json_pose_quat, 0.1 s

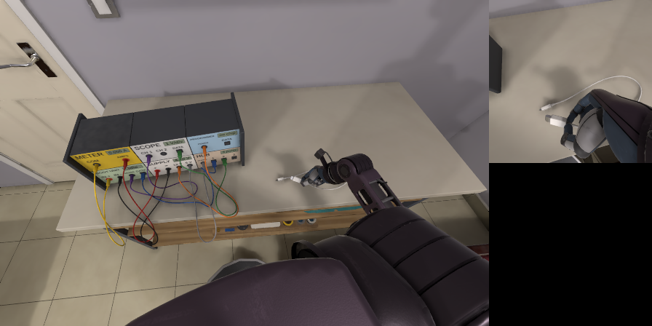R 326 -317 875, 8 68 -73, 53 -65 -55, 0, tips 14 30 91, 16 45 93, 6 38 52, -8 35 47, -18 35 43. Base. Head -21 58. Camera 114 -28 1477, 50 -19 -85, -36 -93 0
{"arm": {"position": [0.326, -0.317, 0.875], "rotation": [0.341, -0.898, -0.242, -0.134], "gripper": 0.000, "thumb": [0.014, 0.030, 0.091], "index": [0.016, 0.045, 0.093], "middle": [0.006, 0.038, 0.052], "ring": [-0.008, 0.035, 0.047], "little": [-0.018, 0.035, 0.043]}, "base": [0.000, 0.000, 0.000], "head": [-0.373, 1.007]}

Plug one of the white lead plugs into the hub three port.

{"arm": {"position": [0.340, -0.270, 0.878], "rotation": [0.420, -0.893, -0.105, -0.126], "thumb": [0.017, 0.050, 0.078], "index": [0.020, 0.026, 0.078], "ring": [-0.008, 0.035, 0.048]}}
